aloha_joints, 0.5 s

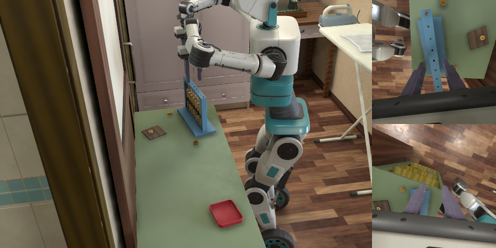R joints 117 40 -104 98 -69 91 -61, 460 -187 248, 0 0 -100, -89 -45 0, 41. L joints 109 24 -91 102 -72 92 16, 403 57 241, 0 0 -100, 89 45 0, 45. Torso joints 362. Base. Camera 141 1799 1081, 15 -84 -53, -99 -14 -5
[1.898, 0.412, -1.594, 1.786, -1.255, 1.614, 0.272, 0.35, 2.043, 0.693, -1.823, 1.712, -1.209, 1.580, -1.067, 0.32, 0.362, 0.000, 0.000, 0.000]

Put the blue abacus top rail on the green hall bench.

[1.852, 0.419, -1.627, 1.819, -1.309, 1.566, 0.295, 0.29, 2.043, 0.693, -1.823, 1.712, -1.209, 1.580, -1.066, 0.32, 0.362, 0.000, 0.000, 0.000]
